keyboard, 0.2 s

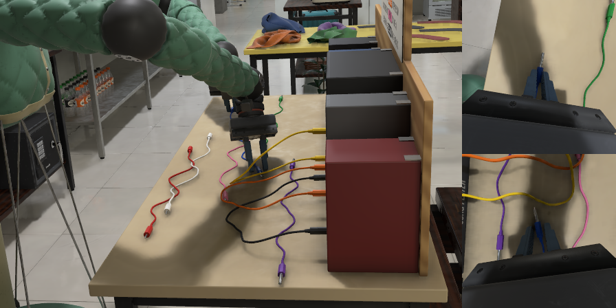R 29 551 1512, 7 86 -50, -99 0 -14, 23. L -33 535 2020, 7 87 49, 99 0 -14, 11. Base. Camera 567, -2 32 95, 100 7 0

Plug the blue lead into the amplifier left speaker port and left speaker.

R> f1 x23 L> x11
